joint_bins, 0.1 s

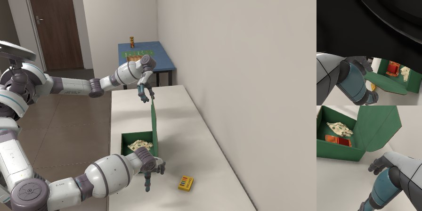R joints 87 63 -72 96 95 -51 -29, 735 -314 99, 1 0 -100, 59 81 1, 112, tips 21 -8 153, 34 124 155, 9 124 155. L joints 83 35 -30 79 108 -99 -96, 778 189 306, 28 -45 -85, 62 76 -20, 60, tips 22 -18 153, 33 -98 155, 9 -98 154. Torso joints 465. Base. Camera 636 -1301 1041, 12 88 -47, 99 -15 -3

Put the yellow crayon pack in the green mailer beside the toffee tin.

133 119 125 113 132 125 118 240 128 128 128 128 128 128 128 128 128 128 128 128 129 128 128 128 129 128 128 128 128 128 128 128 128 128 128 128 128 128
